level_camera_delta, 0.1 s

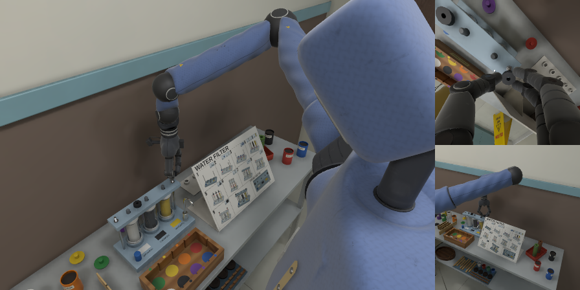R -162 728 830, -1 100 0, 5 0 100, 19, tips 0 -22 176, 15 20 178, -15 20 178. Base. Camera 1822, 1 58 81, 100 -2 0

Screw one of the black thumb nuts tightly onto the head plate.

R507503505501475499486t500503499i500499500m500498500 B500500500
